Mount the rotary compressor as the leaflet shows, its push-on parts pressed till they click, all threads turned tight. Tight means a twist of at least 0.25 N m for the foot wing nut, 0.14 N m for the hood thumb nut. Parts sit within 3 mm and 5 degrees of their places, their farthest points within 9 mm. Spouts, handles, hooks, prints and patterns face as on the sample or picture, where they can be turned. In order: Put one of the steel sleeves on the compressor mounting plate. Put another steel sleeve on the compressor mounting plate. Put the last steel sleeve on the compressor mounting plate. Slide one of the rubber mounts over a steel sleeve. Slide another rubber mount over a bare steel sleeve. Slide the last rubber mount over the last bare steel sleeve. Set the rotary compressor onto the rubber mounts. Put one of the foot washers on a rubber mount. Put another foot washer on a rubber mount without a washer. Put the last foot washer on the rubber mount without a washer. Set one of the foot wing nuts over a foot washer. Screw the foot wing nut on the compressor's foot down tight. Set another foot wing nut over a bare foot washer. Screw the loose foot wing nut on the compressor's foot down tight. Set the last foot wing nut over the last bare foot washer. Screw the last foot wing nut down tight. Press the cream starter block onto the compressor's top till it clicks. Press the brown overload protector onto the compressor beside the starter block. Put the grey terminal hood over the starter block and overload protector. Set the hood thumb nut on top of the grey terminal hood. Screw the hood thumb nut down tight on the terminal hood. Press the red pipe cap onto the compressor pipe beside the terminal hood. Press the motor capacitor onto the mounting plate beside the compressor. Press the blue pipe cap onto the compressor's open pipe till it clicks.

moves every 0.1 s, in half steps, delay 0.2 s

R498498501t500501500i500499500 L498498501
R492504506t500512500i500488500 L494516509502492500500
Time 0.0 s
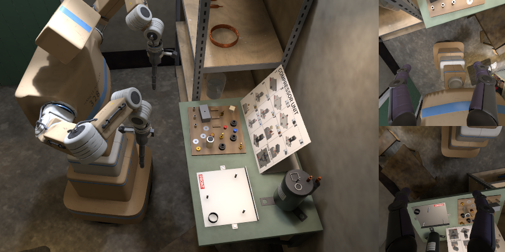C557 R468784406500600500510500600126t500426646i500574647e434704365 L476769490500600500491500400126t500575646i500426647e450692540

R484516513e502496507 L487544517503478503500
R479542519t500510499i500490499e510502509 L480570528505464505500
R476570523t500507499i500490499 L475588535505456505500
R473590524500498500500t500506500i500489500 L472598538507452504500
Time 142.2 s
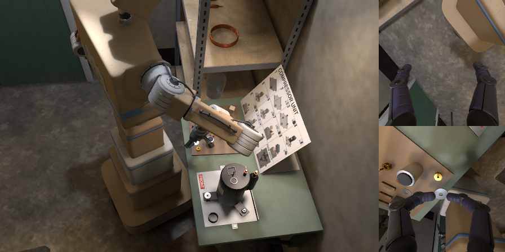C557 R517826433492598516422504437020t500480630i500516630e551729378 L418886550503600508474509404126t500574646i500427647e389767529

R483484390
R492490386502502499500
R500494388502504500500
R509500391502504500500
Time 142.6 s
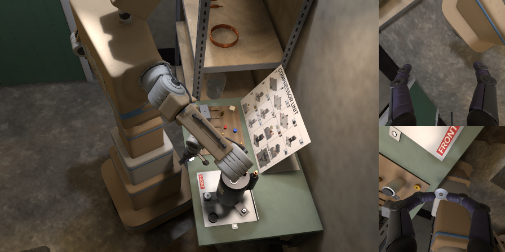C557 R513822410493598518422506438020t500480630i500516630e535717352 L418885550503600509474509404126t500574646i500427647e390767529

R518502389502504500500
R528506391502506500500
R535508395502506500500
R544510402501506502500
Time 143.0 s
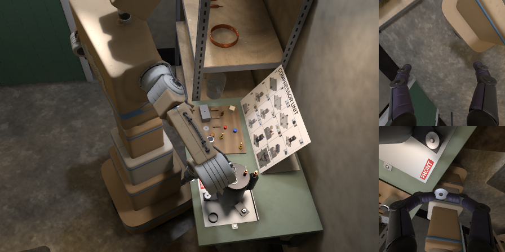C557 R516823386494598519420507440020t500480630i500516630e522704343 L418885550503600509474509404126t500574646i500427647e390767529

R551510406500506502500
R565510414
R579510425498502501500
R592510447
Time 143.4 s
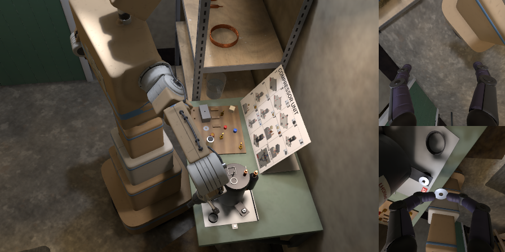C557 R528826363493598521417506444020t500480630i500516630e520702342 L418885550503600509474509404126t500574646i500427647e390767529

R600508474496500501500
R606506496496498501500
R605504517494496500500
R592504528493494502500
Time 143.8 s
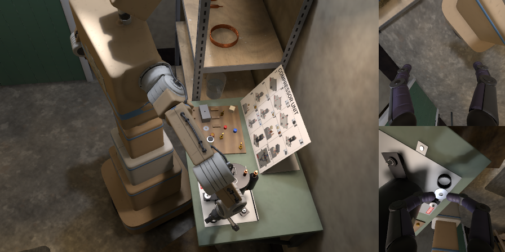C557 R546828355492598519417505444020t500480630i500516630e528709346 L418885550503600509474509404126t500574646i500427647e390767529

R580502533493494502500
R564502531494496500500
R549502527496496501500
R530500520
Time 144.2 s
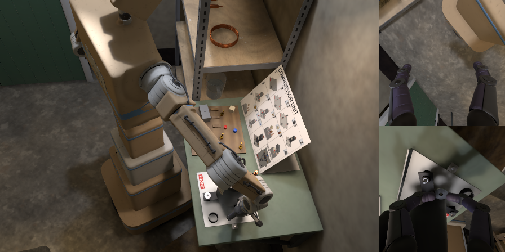C557 R565829360490598516419501441020t500480630i500516630e537716354 L419885550503600509474509404126t500574646i500427647e390767530

R512498509498498500500
hold
hold
hold
